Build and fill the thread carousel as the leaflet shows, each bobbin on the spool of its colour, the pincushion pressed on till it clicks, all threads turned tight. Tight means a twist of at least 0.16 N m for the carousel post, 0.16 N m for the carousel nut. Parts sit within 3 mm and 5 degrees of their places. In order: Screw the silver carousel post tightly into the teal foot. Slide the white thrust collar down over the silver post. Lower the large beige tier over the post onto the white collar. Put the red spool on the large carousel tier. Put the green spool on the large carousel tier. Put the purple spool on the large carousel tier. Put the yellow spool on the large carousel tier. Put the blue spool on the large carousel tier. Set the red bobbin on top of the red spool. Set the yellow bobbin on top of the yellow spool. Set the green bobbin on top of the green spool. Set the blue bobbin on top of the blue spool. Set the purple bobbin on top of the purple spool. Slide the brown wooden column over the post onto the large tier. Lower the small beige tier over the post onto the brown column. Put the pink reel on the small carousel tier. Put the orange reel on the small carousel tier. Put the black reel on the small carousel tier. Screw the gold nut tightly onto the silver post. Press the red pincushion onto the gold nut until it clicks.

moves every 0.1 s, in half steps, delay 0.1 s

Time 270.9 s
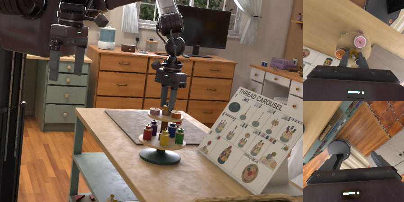C512 R455551525499600500468500405110e375464522 L526586626500600500432500573029e500481687

L496500497500502500510
L496500497500502500509
hold
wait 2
L494502499
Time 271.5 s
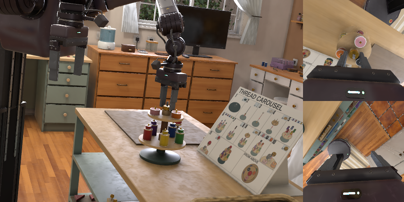C512 R454551525499600500468500405110e375464522 L527586625500600500432501574038e500481687

L494496501500500500522
L495484503
L497474514500498500500
L500468529502492500500
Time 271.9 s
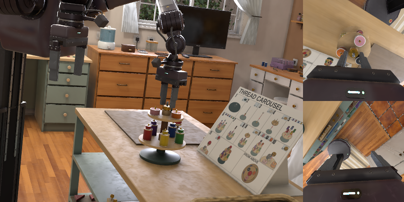C512 R455551525499600500468500405110e375464522 L527583627501600499432501573038e499479689

L504472550502486500500
L506488571500482500500
L511510586500478500500e497526575
L513528595500476500500e499544577
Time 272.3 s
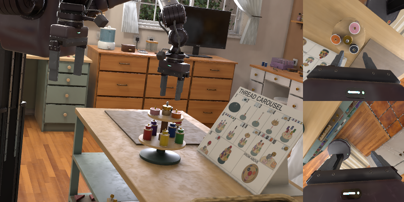C512 R454551525499600500468500405110e375464522 L529580641501600499423501564060e497479703

L513540598502474502500e495548575
L512544600502474502500e492558572
L513544598500474500500e486554567
L511544598502474498500
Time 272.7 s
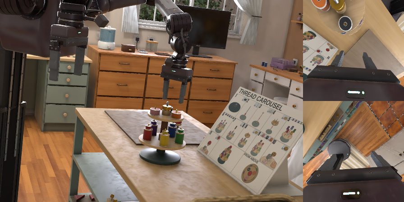C512 R455551525499600500468500405110e375464522 L534589664500600499412500547060e494489721

L511542598502474498500e482542547
L513542598500474500500e481548545
L514542601500474500500
L512542600500474500500
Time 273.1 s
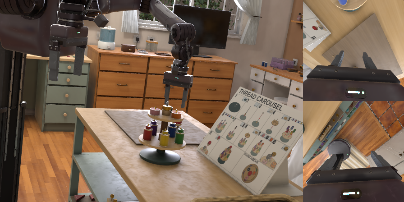C512 R454551525499600500468500405110e375464522 L538598686500600500404500529060e487497734

L513542598500474500500e488538520
L512542600502474500500
L511542598502474500500
L512540594500474500500e507530495
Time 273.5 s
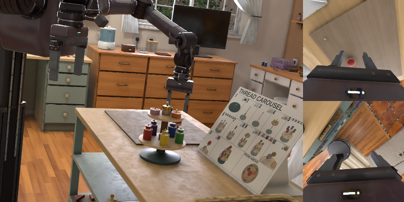C512 R454551525499600500468500405110e375464522 L542607708500600500400500510060e481504741

L509536586500478500500e512528492
L504530572502482498500
L502520549502486498500
L498510528500492500500
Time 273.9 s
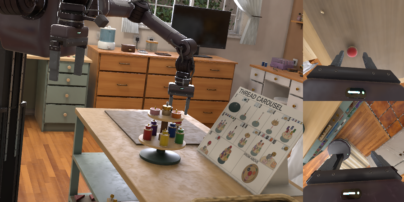C512 R455551525499600500468500405110e375464522 L545614724500600500400500496060e478508744

L496504511500496500500
hold
hold
L492508498
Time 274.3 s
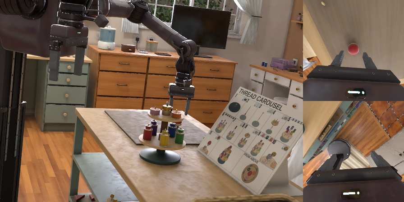C512 R454551525499600500468500405110e375464522 L545615726500600500400500494060e478508744

L494520499
L494536501
L494546501
L492548500
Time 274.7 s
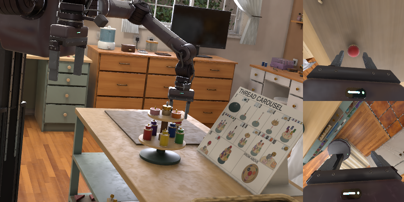C512 R454551525499600500468500405110e375464522 L545622726500600500400500494060e480510742

L494540499500500500460
L492526498500500500460
L492512498500500500460
L492504500
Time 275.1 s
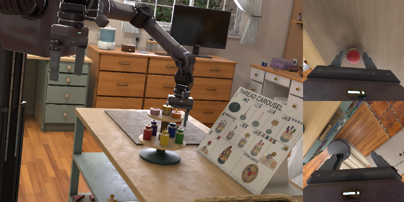C512 R455551525499600500468500405110e375464522 L545628726500600500400500494060e482512740

hold
L492498500502500500460
L494498501502500500490
L494500501500500500490
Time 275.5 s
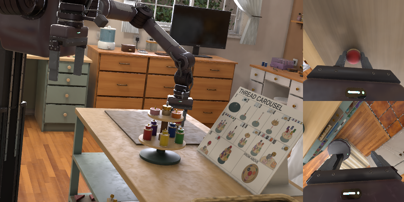C512 R454551525499600500468500405110e375464522 L545628725500600500400500494042e483512740

L494500501500498500490
hold
hold
hold
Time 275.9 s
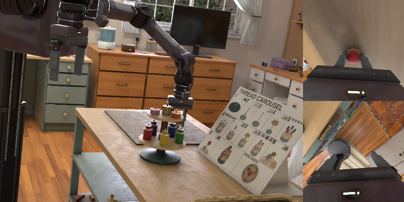C512 R455551525499600500468500405110e375464522 L545629726500600500400500494042e483512740

hold
hold
L491488496
L490476490
L489462473
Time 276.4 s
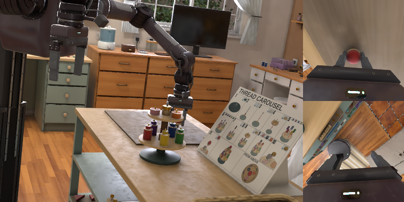C512 R455551525499600500468500405110e375464522 L545626724500600500400500494042e481511741

L485452454
L481446431
L479446414
L478448406
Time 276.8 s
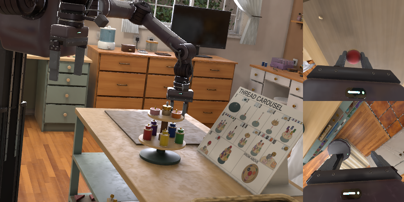C512 R454551525499600500468500405110e375464522 L543615711501600500400501494042e481508742

L477450403e541484459
L477448403e544480454
L477448403
L477450401
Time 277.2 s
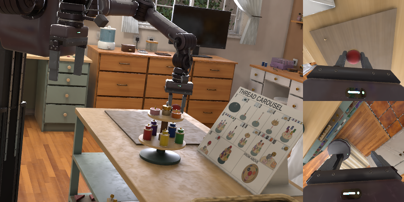C512 R455551525499600500468500405110e376463522 L538603690501600500400501494042e486504736

L477450401
L477448401
L477448401e543468431
L477448401e538448424
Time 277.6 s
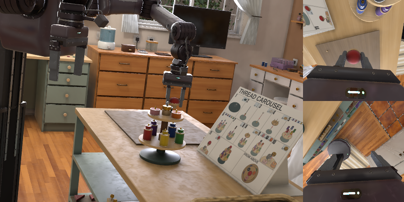C512 R455551525499600500468500405110e376464522 L534592668500600500400500494042e493499726

L479446402e532452423
L479448402e527464426
L478452400e525466419
L478462400e521472417
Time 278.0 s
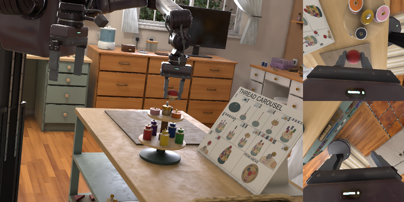C512 R454551525499600500468500405110e375464522 L530580647500600500400500494042e499488710

L479470402e513470415
L481478414e507474424
L483486431e506490442
L487494454
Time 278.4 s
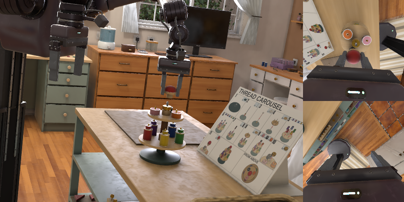C512 R454551525499600500468500405110e376464522 L527575628500600500400500494042e500481693

L491500476
hold
hold
hold
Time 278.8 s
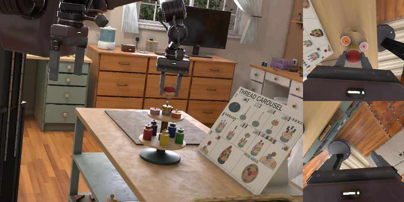C512 R455551525499600500468500405110e375464522 L526575626500600500400500494042e500482691

hold
hold
hold
hold
L494504499
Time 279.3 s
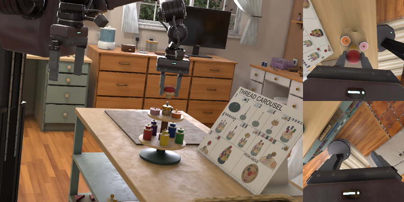C512 R454551525499600500468500405110e375464522 L526575626500600500400500494042e500482691

L494508499
L494514499
L496518499
L496520499
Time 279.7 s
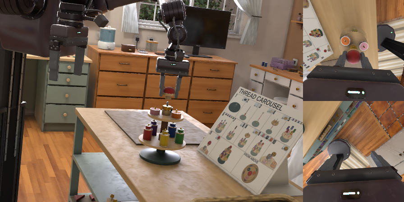C512 R454551525499600500468500405110e375464522 L526577626500600500400500494042e501483691

L494522499
L494520499
L494518499
L494516499
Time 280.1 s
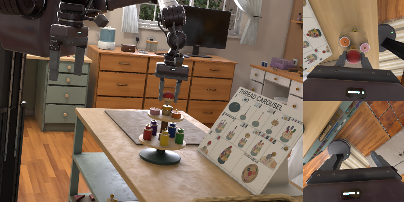C512 R455551525499600500468500405110e375464522 L526581626500600500400500494042e501485690

L494518499
L496518499
L496520499
hold
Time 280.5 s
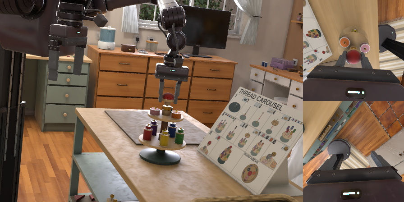C512 R454551525500600500468500405110e376464522 L526581626500600500400500494042e502485690

hold
L494518501
L494516501
L494512499
L494508499
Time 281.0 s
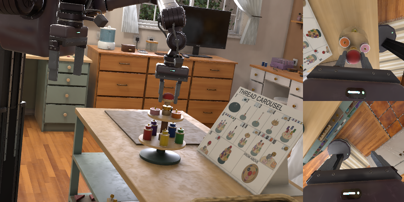C512 R454551525499600500468500405110e376464522 L526581626500600500400500494042e502485690

L494504501
L494500501
L494498499
hold
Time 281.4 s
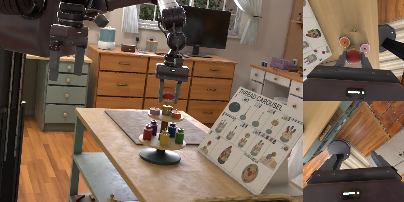C512 R455551525499600500468500405110e376464522 L526581626500600500400500494042e502485691

L494496499
hold
hold
L494496499502500498511
hold
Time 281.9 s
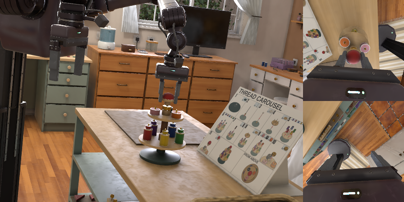C512 R455551525499600500468500405110e375464522 L526581626500600500400500494042e502485691

hold
hold
hold
hold
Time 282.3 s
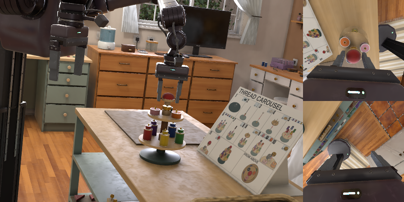C512 R454551525499600500468500405110e375464522 L526580626500600500400500494053e501484690

L496500499500500500527
L496492499
L494478499
L492462500
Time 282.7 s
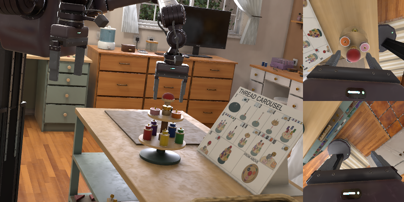C512 R455551525499600500468500405110e376464522 L526578626500600500400500494080e501483691

L480456506
L466456516e485468523
L451464529e478464536
L432474541e481482553
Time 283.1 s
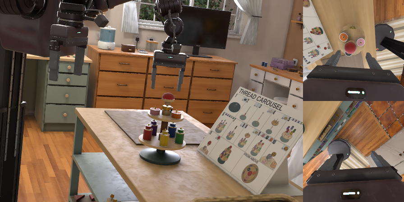C512 R455551525499600500468500405110e375464522 L521568630501600500400501494080e497476697

L421484549e483496564
L416486550
L421488547e475498562
L429490541e471488553
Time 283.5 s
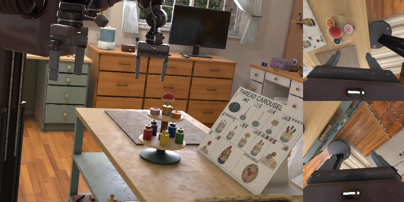C512 R454551525499600500468500405110e376464522 L504565642501600500400501494080e492473710

L441494531e475492544
L460496518
L476498507
hold
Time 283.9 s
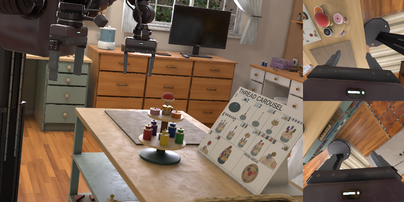C512 R454551525499600500468500405110e376464522 L496564647501600500400501494080e488471715

L495500497
hold
hold
hold
hold
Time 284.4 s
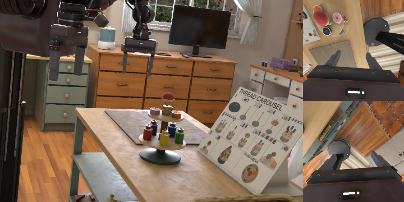C512 R454551525499600500468500405110e376464522 L496563648500600500400500494080e488471716

L495500495
hold
hold
hold
